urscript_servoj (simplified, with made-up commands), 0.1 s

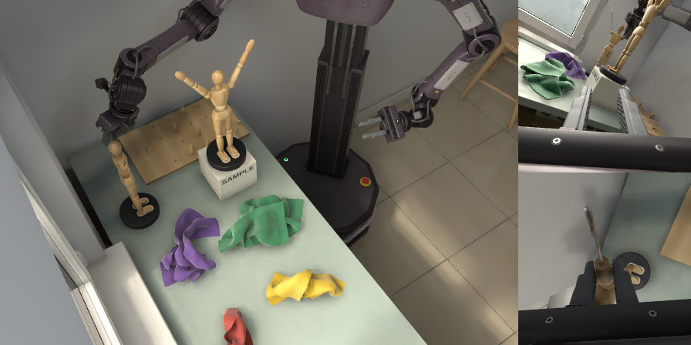R joints 29 31 3 70 -43 -84 -46, 595 -508 1069, 19 -42 -89, -93 20 -29, 18. L joints -21 38 -65 65 56 66 -108, 193 150 911, 64 -76 12, -72 -54 43, 30. Torso joints 933. Base. Camera 1319 219 2207, -54 -21 -82, -34 94 -2
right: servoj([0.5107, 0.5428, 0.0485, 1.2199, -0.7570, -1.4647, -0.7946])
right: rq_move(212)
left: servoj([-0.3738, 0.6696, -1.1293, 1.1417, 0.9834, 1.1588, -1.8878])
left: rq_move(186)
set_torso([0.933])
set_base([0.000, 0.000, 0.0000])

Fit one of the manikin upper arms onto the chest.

right: servoj([0.5149, 0.5429, 0.0442, 1.2138, -0.7547, -1.4633, -0.7957])
right: rq_move(189)
set_base([0.000, 0.000, -0.0001])
